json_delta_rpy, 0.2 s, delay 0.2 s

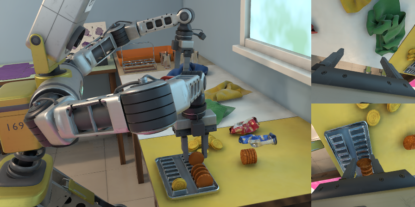R 404 -174 60, 0 0 -100, 100 1 0, 42. L 490 309 180, -14 0 -99, 4 -100 0, 110. Base. Camera 194 -941 514, 13 93 -35, 98 -17 -7

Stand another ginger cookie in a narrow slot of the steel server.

{"right": {"position": {"x": -0.9, "y": -1.6, "z": -3.2}, "rotation": {"roll": 0.2, "pitch": -0.2, "yaw": 0.7}, "grip": 0.36}}
